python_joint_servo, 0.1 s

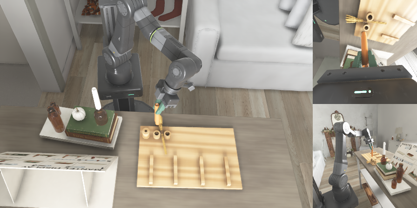R joints -35 28 67 -22 93 111, 541 158 208, 10 -39 -91, 97 24 0, 18. Torso joints 519. Base. Camera 1216 51 1204, -57 9 -81, 12 99 2
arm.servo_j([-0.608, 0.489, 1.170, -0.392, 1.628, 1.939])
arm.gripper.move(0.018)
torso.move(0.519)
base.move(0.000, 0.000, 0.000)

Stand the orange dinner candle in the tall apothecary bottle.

arm.servo_j([-0.551, 0.385, 1.258, -0.383, 1.616, 1.867])
arm.gripper.move(0.009)
